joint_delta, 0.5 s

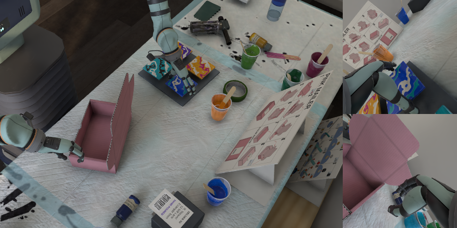R joints 86 85 -102 125 32 -34 88, 483 -234 162, 19 9 -98, 89 41 21, 34, tips 13 16 105, 18 62 105, 3 62 105. L joints 95 53 -132 85 25 -13 110, 580 269 34, 0 0 -100, -96 27 0, 81, tips 13 12 103, 20 -107 94, 3 -108 100. Torso joints 247. Base. Camera 928 -532 1089, -24 52 -82, 88 48 5

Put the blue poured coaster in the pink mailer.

R500500500500500500500499t500500500i500500500m501500499 L503499497499502502500500t499493501i500500500m500512504 B500500500
